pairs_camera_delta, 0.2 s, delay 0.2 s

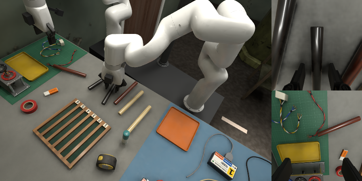R -406 -244 778, -14 61 78, 77 56 -30, 89. L -117 -21 859, -14 61 78, 93 35 -10, 45. Camera 705, 14 -61 -78

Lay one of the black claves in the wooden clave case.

L: position x=+0 y=-1 z=+0 rotation rx=+0.0 ry=+0.0 rz=+0.0 grip=-32
